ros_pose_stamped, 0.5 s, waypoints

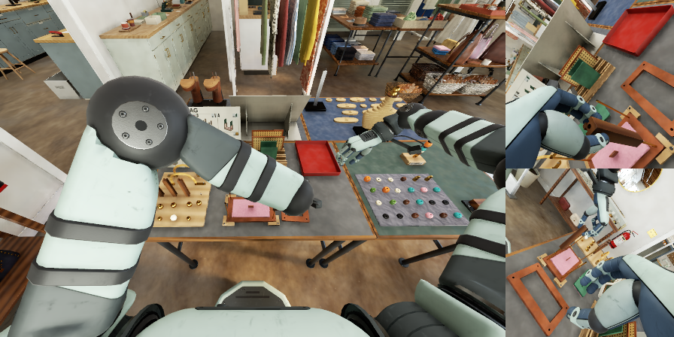R 514 -324 248, -3 17 -99, -14 98 17, 30, tips 13 18 104, 20 61 105, 5 61 106, -8 33 55. L 417 -84 200, 2 0 -100, -100 3 -2, 14, tips 13 -26 104, 19 -52 105, 5 -52 105, -8 -36 47. Base. Head 0 50. Camera 130 -3 678, 64 0 -77, 0 -100 0
right_pose: {position: {x: 0.5144, y: -0.3238, z: 0.2482}, orientation: {x: 0.070, y: -0.994, z: -0.085, w: 0.010}}
right_gripper: {position: 0.0298}
right_thumb: {thumb_x: 0.0129, thumb_y: 0.0184, thumb_z: 0.1043}
right_index: {index_x: 0.0202, index_y: 0.0609, index_z: 0.1051}
right_middle: {middle_x: 0.0049, middle_y: 0.0606, middle_z: 0.1055}
right_ring: {ring_x: -0.0083, ring_y: 0.0334, ring_z: 0.0550}
left_pose: {position: {x: 0.4171, y: -0.0839, z: 0.1997}, orientation: {x: -0.697, y: 0.717, z: -0.007, w: 0.004}}
left_gripper: {position: 0.0136}
left_thumb: {thumb_x: 0.0125, thumb_y: -0.0258, thumb_z: 0.1041}
left_index: {index_x: 0.0195, index_y: -0.0518, index_z: 0.1052}
left_middle: {middle_x: 0.0052, middle_y: -0.0522, middle_z: 0.1051}
left_ring: {ring_x: -0.0083, ring_y: -0.0359, ring_z: 0.0467}
base: {forward: 0.0000, left: 0.0000, turn_left: 0.000}
head: {pan: -0.001, tilt: 0.879}

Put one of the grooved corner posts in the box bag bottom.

right_pose: {position: {x: 0.5152, y: -0.3239, z: 0.2479}, orientation: {x: 0.071, y: -0.994, z: -0.085, w: 0.010}}
right_gripper: {position: 0.0295}
right_thumb: {thumb_x: 0.0131, thumb_y: 0.0187, thumb_z: 0.1042}
right_middle: {middle_x: 0.0049, middle_y: 0.0607, middle_z: 0.1055}
right_ring: {ring_x: -0.0084, ring_y: 0.0338, ring_z: 0.0546}
left_pose: {position: {x: 0.4168, y: -0.0844, z: 0.1166}, orientation: {x: -0.697, y: 0.717, z: -0.008, w: 0.004}}
left_gripper: {position: 0.0000}
left_thumb: {thumb_x: 0.0139, thumb_y: -0.0360, thumb_z: 0.1011}
left_index: {index_x: 0.0190, index_y: -0.0466, index_z: 0.1039}
left_middle: {middle_x: 0.0046, middle_y: -0.0477, middle_z: 0.1030}
left_ring: {ring_x: -0.0083, ring_y: -0.0359, ring_z: 0.0466}
base: {forward: 0.0000, left: 0.0001, turn_left: 0.000}
head: {pan: 0.001, tilt: 0.879}
